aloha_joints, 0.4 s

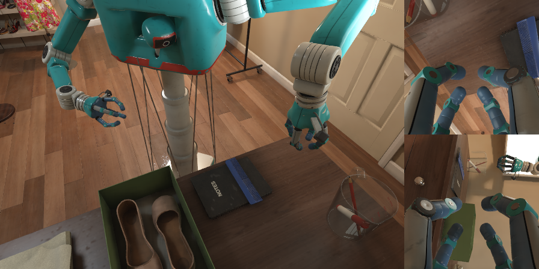R joints 18 43 -48 109 124 -37 -43, 327 -42 117, 1 99 -11, 68 8 73, 34, tips 0 -24 123, 24 0 123, 0 24 123, -24 0 123. L joints 87 103 -98 108 -84 79 -6, 351 546 217, -6 15 -99, 90 -43 -11, 24, tips 0 19 123, 19 0 123, 0 -19 123, -19 0 123. Torso joints 581. Camera 824 478 663, -65 -28 -71, -36 93 -3
[1.520, 1.806, -1.710, 1.886, -1.469, 1.387, -0.101, 0.19, 0.000, 0.019, 0.123, 0.019, 0.000, 0.123, 0.000, -0.019, 0.123, -0.019, 0.000, 0.123, 0.318, 0.742, -0.833, 1.906, 2.158, -0.645, -0.744, 0.27, 0.000, -0.024, 0.123, 0.024, 0.000, 0.123, 0.000, 0.024, 0.123, -0.024, 0.000, 0.123, 0.581]

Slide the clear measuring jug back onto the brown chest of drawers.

done
